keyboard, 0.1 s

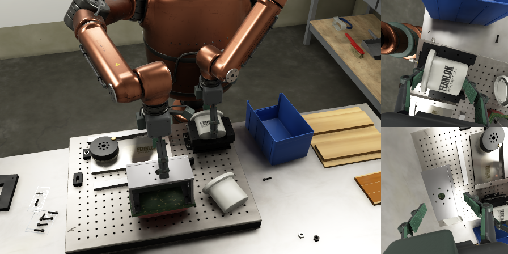R -92 839 799, 0 100 0, -21 0 98, 110. L 58 980 1098, 1 100 0, 18 0 -98, 100. Camera 1061, -1 67 74, 100 1 0

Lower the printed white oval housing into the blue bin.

R> d21 w3 q2 z11 L> d2 r16 w1 x14
